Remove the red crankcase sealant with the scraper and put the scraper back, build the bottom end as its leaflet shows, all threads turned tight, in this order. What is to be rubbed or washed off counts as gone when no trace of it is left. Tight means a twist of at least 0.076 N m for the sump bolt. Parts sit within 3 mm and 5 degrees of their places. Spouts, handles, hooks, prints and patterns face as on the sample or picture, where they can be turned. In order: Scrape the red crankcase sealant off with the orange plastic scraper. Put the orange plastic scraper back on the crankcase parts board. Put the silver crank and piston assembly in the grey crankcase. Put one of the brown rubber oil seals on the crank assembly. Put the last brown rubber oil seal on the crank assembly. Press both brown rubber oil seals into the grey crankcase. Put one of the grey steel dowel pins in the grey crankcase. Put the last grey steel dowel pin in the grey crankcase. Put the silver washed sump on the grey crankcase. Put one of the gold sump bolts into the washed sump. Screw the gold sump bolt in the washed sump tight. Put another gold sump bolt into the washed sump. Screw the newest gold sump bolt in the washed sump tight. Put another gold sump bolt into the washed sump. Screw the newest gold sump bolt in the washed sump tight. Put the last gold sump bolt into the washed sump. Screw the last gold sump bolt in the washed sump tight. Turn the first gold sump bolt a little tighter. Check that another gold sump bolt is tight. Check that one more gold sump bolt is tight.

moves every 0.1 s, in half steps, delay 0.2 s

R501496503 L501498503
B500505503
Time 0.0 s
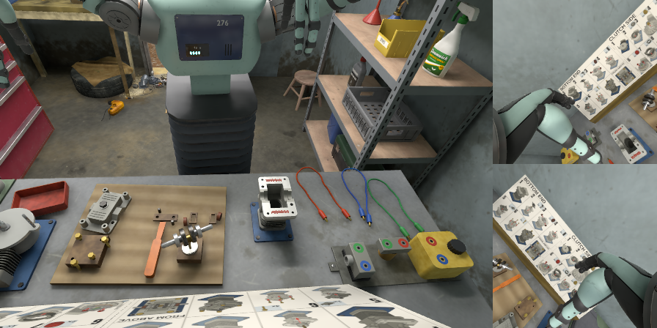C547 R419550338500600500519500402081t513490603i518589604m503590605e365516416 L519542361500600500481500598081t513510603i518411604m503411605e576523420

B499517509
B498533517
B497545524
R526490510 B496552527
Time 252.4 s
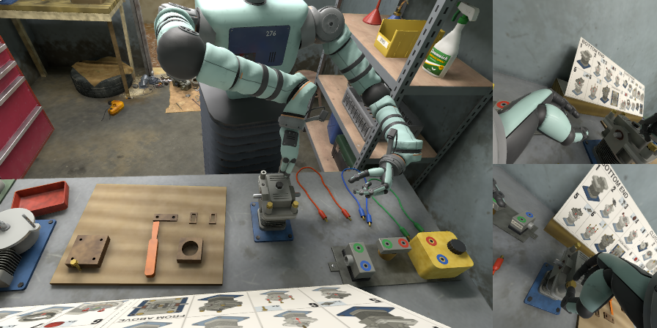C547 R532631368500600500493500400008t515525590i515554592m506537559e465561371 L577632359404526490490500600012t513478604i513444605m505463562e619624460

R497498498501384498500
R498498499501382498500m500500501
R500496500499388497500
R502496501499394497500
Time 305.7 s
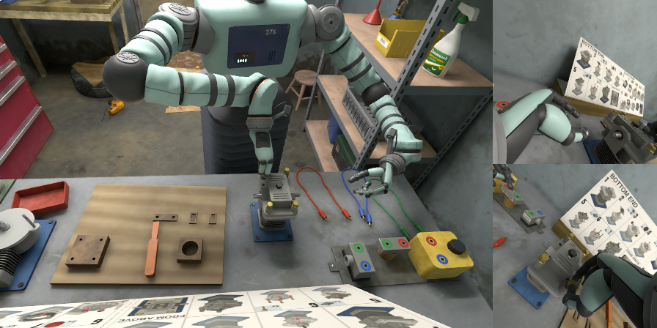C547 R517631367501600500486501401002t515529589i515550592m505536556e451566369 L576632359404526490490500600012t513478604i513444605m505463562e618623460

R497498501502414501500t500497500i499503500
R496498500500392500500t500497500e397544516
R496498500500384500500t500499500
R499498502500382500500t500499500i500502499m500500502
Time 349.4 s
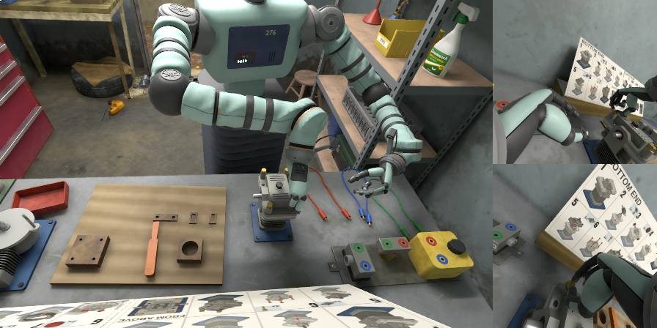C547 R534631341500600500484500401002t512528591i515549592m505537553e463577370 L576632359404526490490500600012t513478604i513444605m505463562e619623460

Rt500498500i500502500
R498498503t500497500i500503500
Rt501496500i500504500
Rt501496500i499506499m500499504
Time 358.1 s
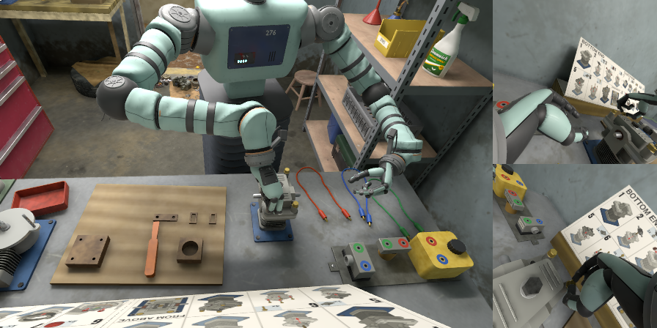C547 R519631339500600500538500407001t515529590i515549592m506536556e436583372 L576632359404526490490500600012t513478604i513444605m505463562e619623460

R498498503500522500500m500501498e519492495
R498498503499536502500
R497498505500546500500
R497498505500548500500
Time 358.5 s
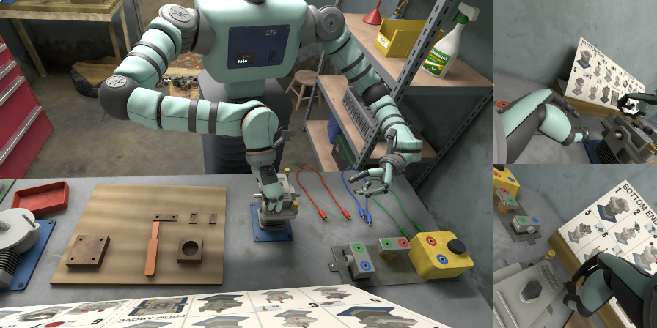C547 R519631339500600500522500402002t514529590i515549592m506537554e439582371 L576632359404526490490500600012t513478604i513444605m505463562e619623460

R497498505500548500500
R497500505500546500500
R497500505500540500500
R497500505500534500500
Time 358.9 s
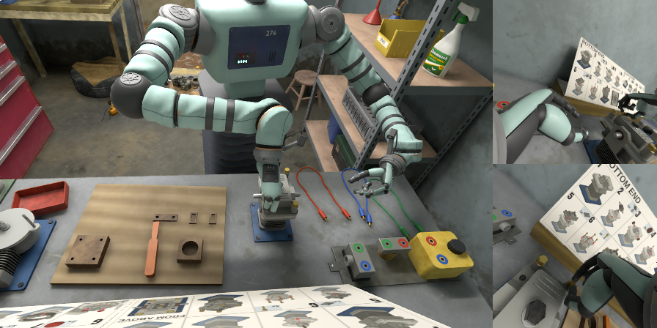C547 R519631340500600500491500400002t512529590i515549593m506537553e447579369 L576632359404526490490500600012t513478604i513444605m505463562e619623460

R498500503500524500500
R498498503500512500500
hold
hold
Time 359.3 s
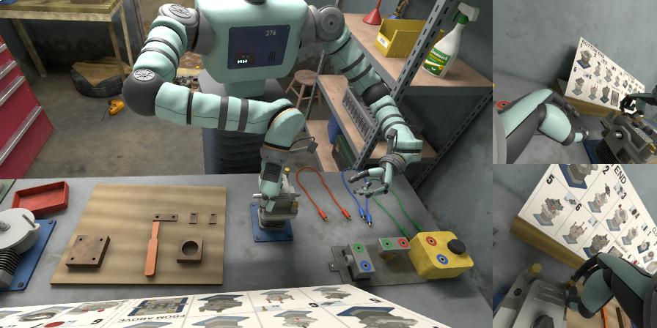C547 R519631340500600500471500404002t512529590i515549592m506537553e451577369 L576632359404526490490500600012t513478604i513444605m505463562e619623460

Rt506516490i504483488m500500499
Rt502506497i501494497m500500499
Rt500499500i500501500m500500501
Rt500498500m500500501
Rt500497500i500502500
Rt500497500i500502500
Rt500495500i499506500m500500501
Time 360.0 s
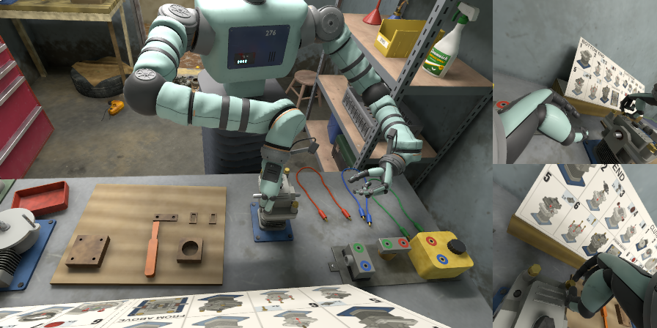C547 R519631340500600500470500405005t512527590i515551592m506537554e452577369 L576632359404526490490500600012t513478604i513444605m505463562e619623460

Rt501497500i499505499m500499504
Rt502498500m500500505
Ri500500499m500500505
Rt502500500i500499500m500500505
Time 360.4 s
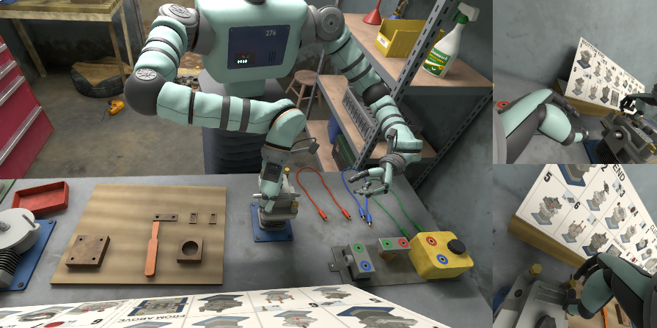C547 R519631340500600500470500405010t513524590i514556592m506537557e452577369 L576632359404526490490500600012t513478604i513444605m505463562e619623460

hold
hold
R498492503
R499484506500496500500
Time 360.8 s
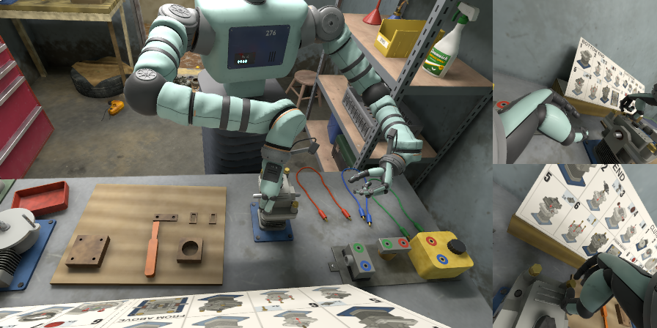C547 R519631340500600500470500405010t514523590i514555592m506537562e452577369 L576632359404526490490500600012t513478604i513444605m505463562e619623460

R505476516500484500500
R512470532500472500500
R523472554500454500500
R532480570500440500500
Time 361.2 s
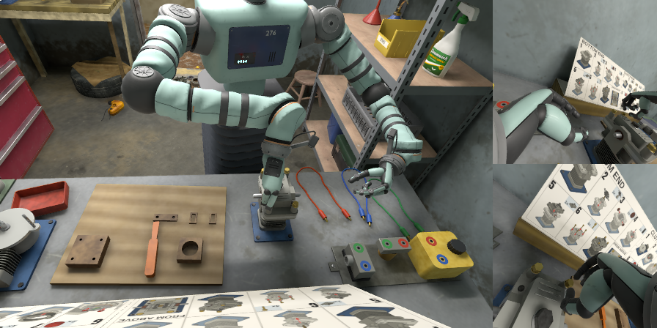C547 R521627344500600500481500402010t514523590i514555592m506537562e450576369 L576632359404526490490500600012t513478604i513444605m505463562e619623460

R536492582500432500500
R538502583502430501500
R532510570503440499500
R523516554501452498500
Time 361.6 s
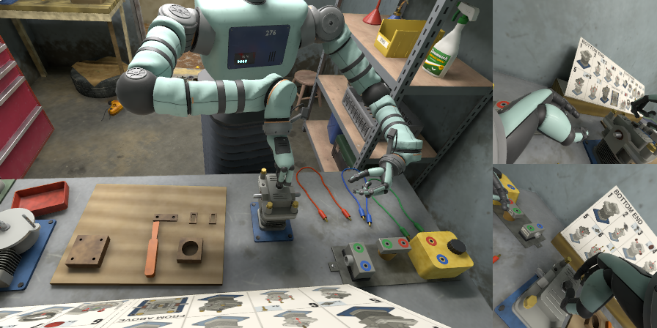C547 R529625362499600500535500406010t514523590i514555592m506537562e448579369 L576632359404526490490500600012t513478604i513444605m505463562e619623460

R514520533501470498500
R505522516501486498500
R501516507500494500500
R498508503
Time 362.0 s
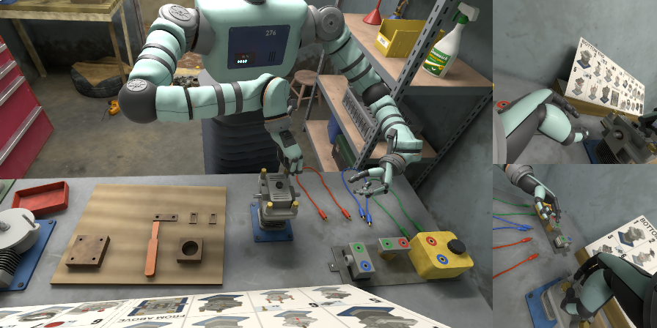C547 R532630368500600500553500415010t514523590i514555592m506537562e447585370 L576632359404526490490500600012t513478604i513444605m505463562e619623460

R497502501
hold
hold
Rt500502500i500497500
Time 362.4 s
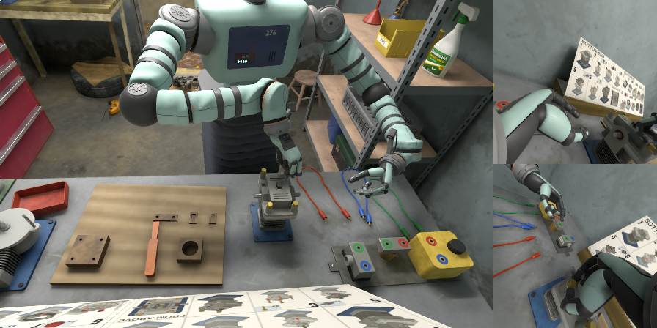C547 R532631368500600500553500415009t514524590i514555592m506537562e446586370 L576632359404526490490500600012t513478604i513444605m505463562e619623460

Rt500505500i501495500
Ri501495500
Ri501495500
Ri500495500
Rt500501500i500500499
Rt501505497i502492495m500500499
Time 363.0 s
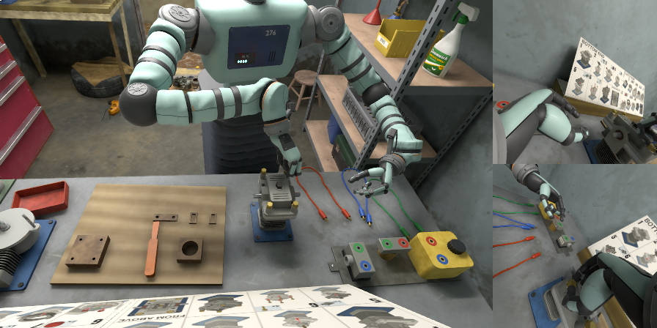C547 R532631368500600500553500415003t514528590i515549592m506537562e446586370 L576632359404526490490500600012t513478604i513444605m505463562e619623460

Rt502513492i503485490m500500497
Rt503519488i504480486
Rm500500497
Rt503520487i504479485m500500497
hold
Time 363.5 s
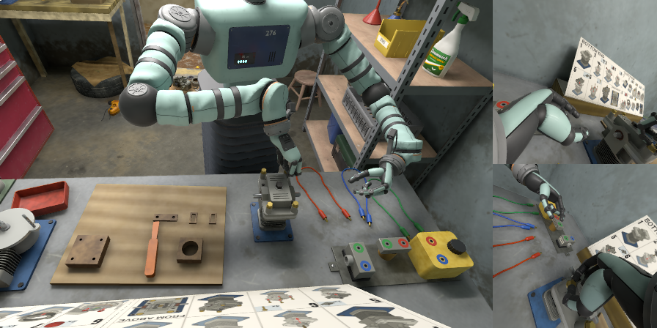C547 R532631368500600500553500415002t515529590i516549592m506537559e447586370 L576632359404526490490500600012t513478604i513444605m505463562e619623460

Rm500500497
R498498503500508500500
R498498503500518500500
R496498503500530500500i505479484m500500498
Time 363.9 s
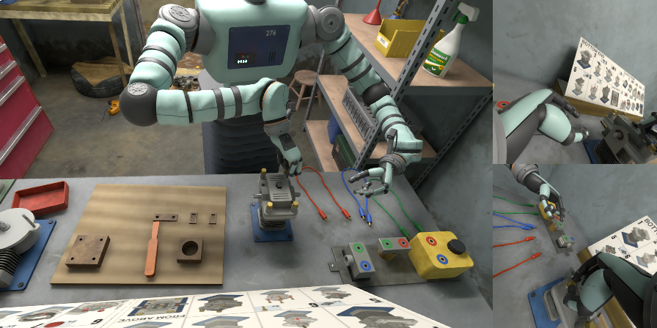C547 R532631368500600500552500415001t514529590i515549592m506537556e447586370 L576632359404526490490500600012t513478604i513444605m505463562e619623460

R496498503500540500500
R495498504500548500500
R495498504500550500500t505520486m500501499
R495498504500548500500
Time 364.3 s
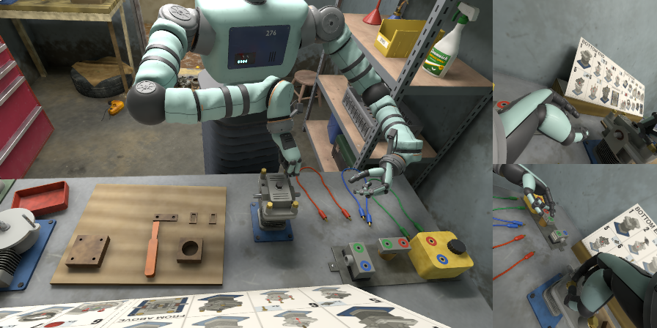C547 R532631368500600500525500403001t513529591i515549592m506537554e454582370 L577632359404526490490500600012t513478604i513444605m505463562e619623460

R495498504500544500500
R494498503500536500500
R493498505500530500500
R493498505500518500500
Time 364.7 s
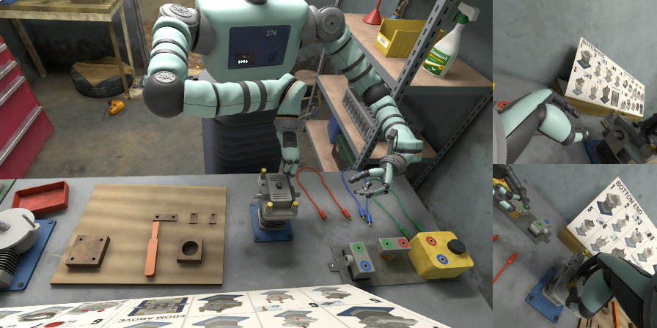C547 R533631368500600500497500400002t510529591i516549592m506538553e463576370 L577632359404526490490500600012t513478604i513444605m505463562e619623460

Rt509521485
hold
hold
R496496503500500500500
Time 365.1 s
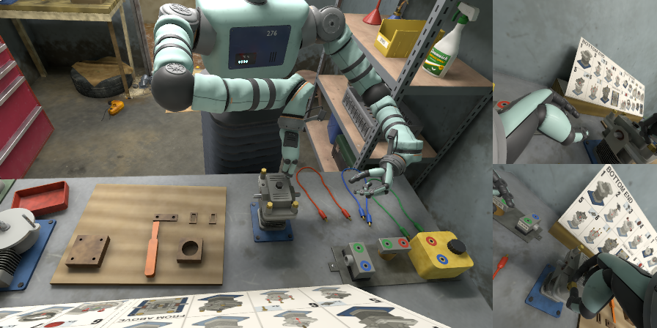C547 R533631368500600500487500401002t509529591i516549592m506538553e465574370 L577632359404526490490500600012t513478604i513444605m505463562e619623460

hold
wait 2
R496496503500500500500t511521485
hold
hold
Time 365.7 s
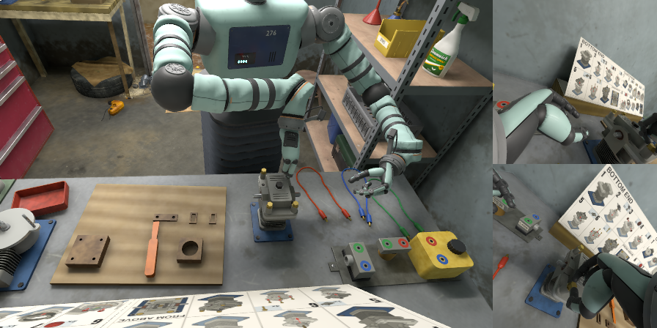C547 R533631368500600500488500401002t509528591i516549593m506538553e465574370 L576632359404526490490500600012t513478604i513444605m505463562e619623460

hold
R496496503500500500500
hold
hold
hold
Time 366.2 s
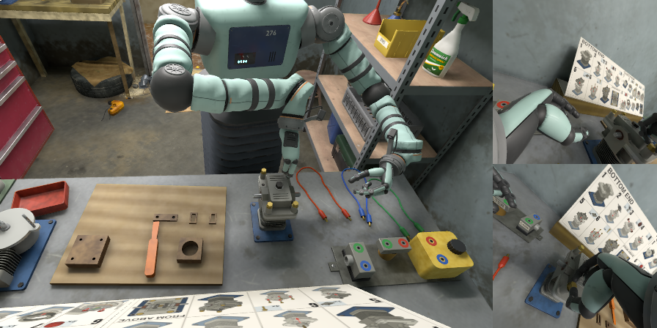C547 R533631368500600500489500401002t510528591i516549593m506538553e465575370 L576632359404526490490500600012t513478604i513444605m505463562e619623460

Rt511522484
Rt507513492i502487492
Rt501501499i500499499
Rt500499500i500501500
Rt500498500i500502500
Rt500497500i500502500
R497498501t500496500i500503500
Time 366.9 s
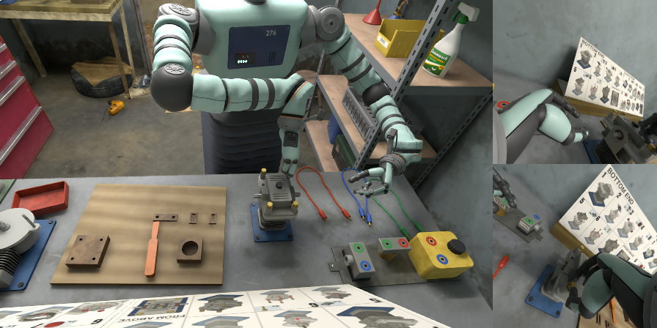C547 R533631368500600500488500401003t510528590i516550593m506538553e465574370 L576632359404526490490500600012t513478604i513444605m505463562e619623460

Rt501496500i499505499m500499503
Rt503497500m500500505
Rt503499500m500500505
Rt503500500m500500505
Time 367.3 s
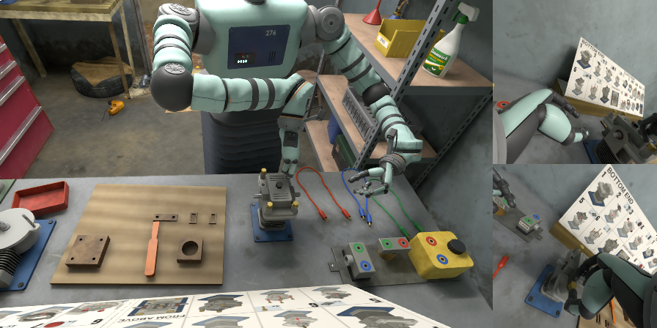C547 R533631368500600500488500401009t511524590i515554592m506537554e465575370 L576632359404526490490500600012t513478604i513444605m505463562e619623460

Rm500500504
Rm500499504
Ri500499500
hold
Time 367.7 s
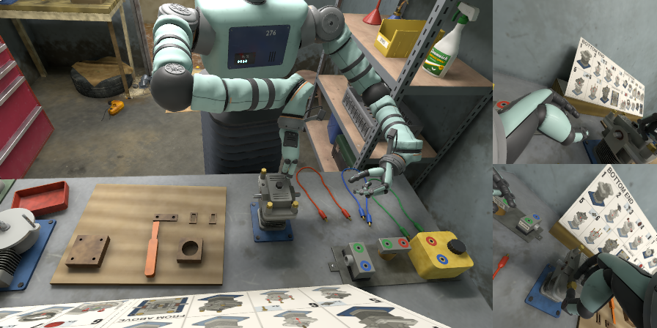C547 R533631368500600500488500401010t514523590i515555592m506537560e465575370 L576632359404526490490500600012t513478604i513444605m505463562e619623460

hold
R496492503500502500500
R493488505500504500500
R488478505500500500500
R485472506
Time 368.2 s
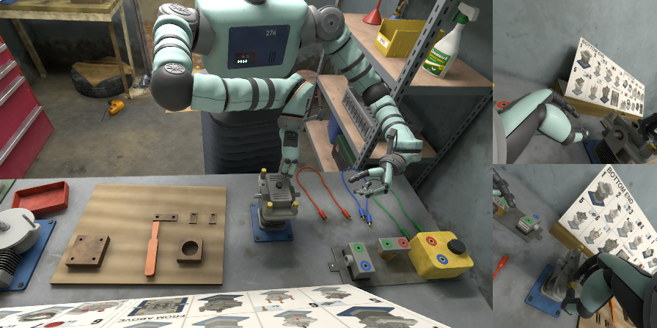C547 R532630368500600500487500401009t514523590i515555592m506536562e465573370 L576632359404526490490500600012t513478604i513444605m505463562e619623460

R490480506500498500500e501444503
Re516406512
Re527394522
Re534396533 Le497500496
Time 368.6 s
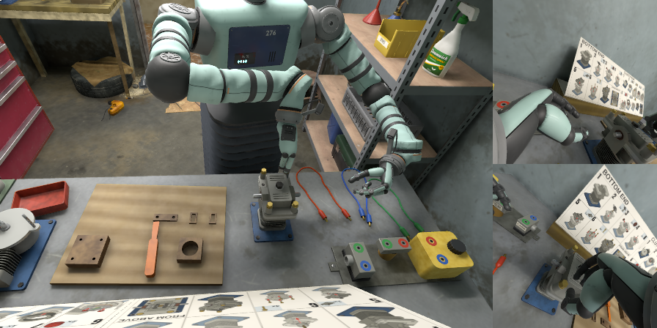C547 R530627369500600500488500401009t514523590i515554592m506536562e465560371 L576632359404526490490500600012t513478604i513444605m505463562e619624460

Re543402542
Re550406553
Re558414564
Re562424574
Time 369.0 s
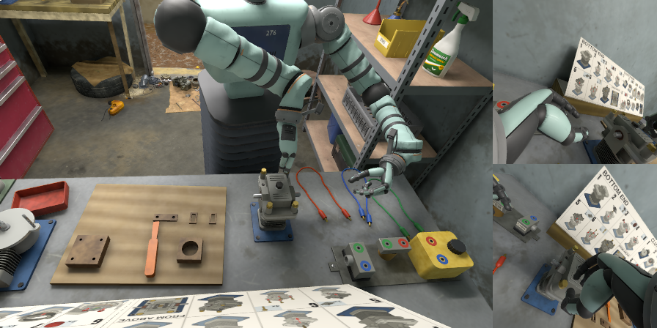C547 R530627369499600500488500401009t514523590i515554592m506536562e475538381 L576632359404526491490500600012t513478604i513444605m505463562e619623460

Re566434583
R494492503501498498500t500497500i499504500e555448577
R477478508501494498500t499492501i498509500e505460540
R458466513500488500500t499487501i498514500e461464508
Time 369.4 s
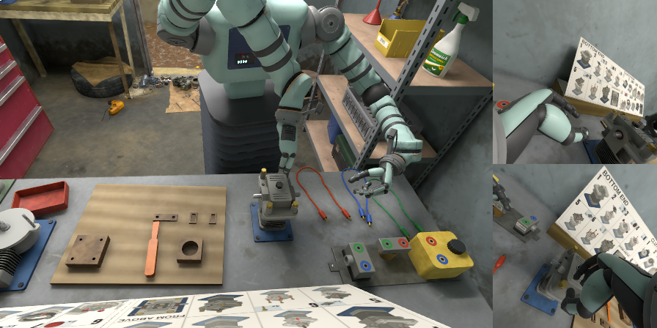C547 R530626369500600500489500401010t514523590i515555592m506536562e488523398 L576632359404526490490500600012t513478604i513444605m505463562e619624460

R445464517500482500500t499486505i499517506
R438462520500480500500t499484510i499518512e420472487
R437464522502480501500t500484512i500515512e400484474
R438462520502478501500t502482507i500512506e398488482
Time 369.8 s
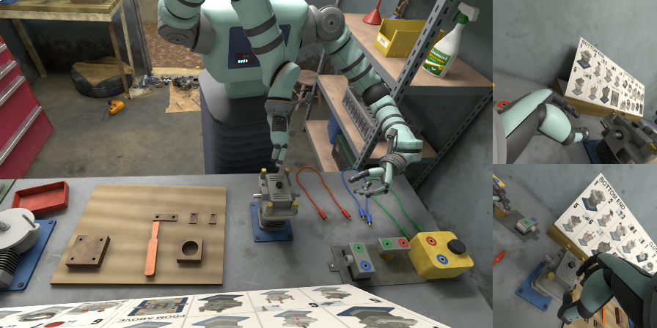C547 R521620372500600500499500400031t513510594i513571596m506536562e475515398 L576632359404526491490500600012t513478604i513444605m505463562e619623460

R438462520500478500500t501488503e404484499
R440464521500480500500t499494500i500505499e407484510
R445466520500482500500t499497500e413490513
R454472518499484502500e432486524
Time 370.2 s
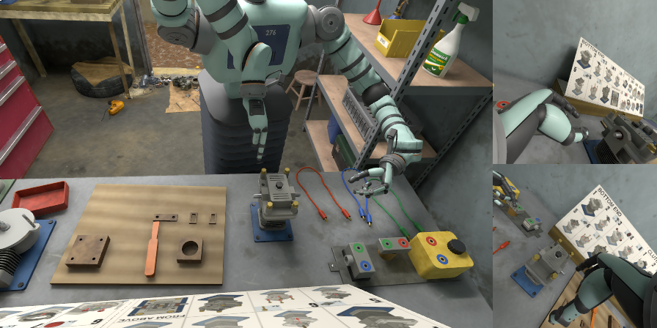C547 R506611376501600500518500402059t514490604i512587604m506536562e453511398 L576632359404526491490500600012t513478604i513444605m505463562e619623460

R468482516501488503500t500499500e495460554
R476488510503494504500e545444580
R489488503e539460556
R496494503e517488519
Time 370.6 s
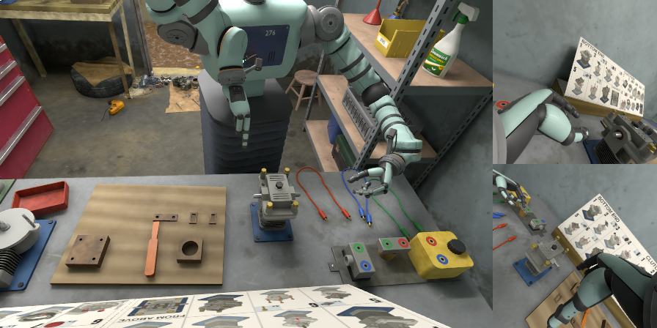C547 R499607379500600500527500404061t513489603i512589604m506536562e448503409 L576632359404526491490500600012t513478604i513444605m505463562e619624460

R497498501500500500500e508498502
hold
R496498500
hold
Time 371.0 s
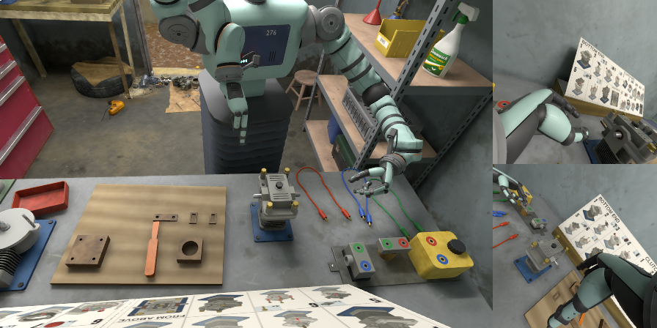C547 R498606379499600501527501404061t513489603i512589604m506536562e451502412 L576632359404526490490500600012t513478604i513444605m505463562e619623460

hold
hold
hold
hold
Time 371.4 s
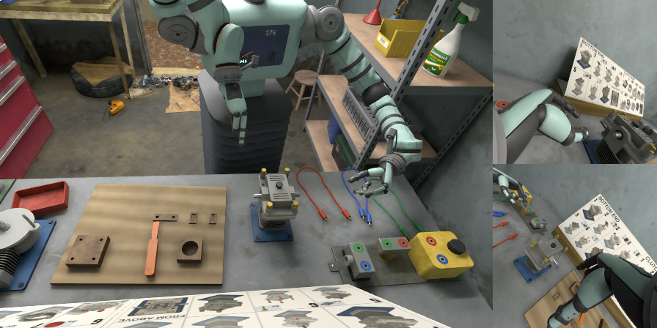C547 R498606379499600501527501404061t513489603i512589604m506536562e450502412 L576632359404526490490500600012t513478604i513444605m505463562e619623460

hold
hold
R499496502
R502494501
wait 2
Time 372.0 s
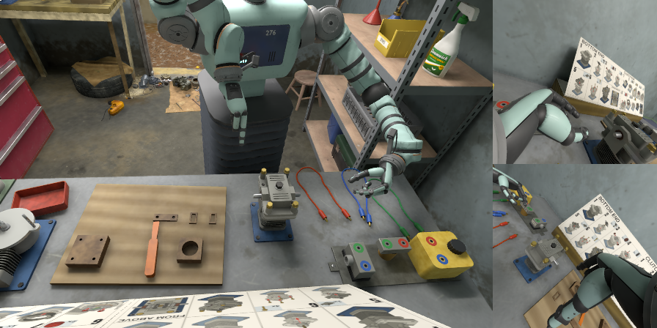C547 R498606379499600501527501404061t513489603i512589604m506536562e451502412 L576632359404526490490500600012t513478604i513444605m505463562e619623460

R497498501
hold
hold
hold
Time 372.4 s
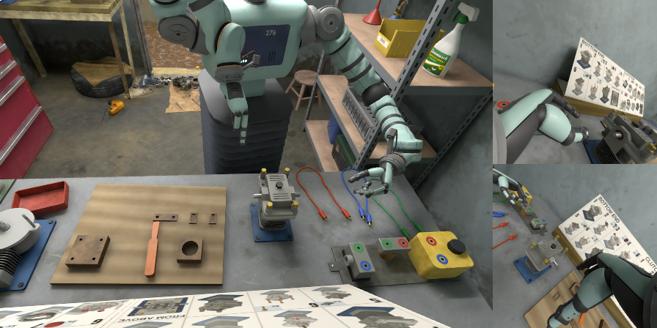C547 R499606379499600501527501404061t513489603i512589604m506536562e451502412 L576632359404526490490500600012t513478604i513444605m505463562e619623460

hold
hold
hold
hold
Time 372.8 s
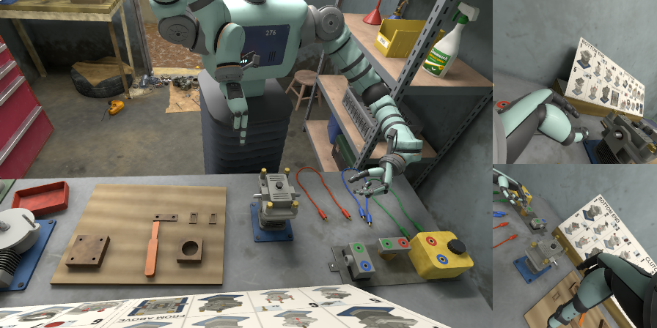C547 R499606379499600501527501404061t513489603i512589604m506536562e451502412 L576632359404526490490500600012t513478604i513444605m505463562e619623460

done
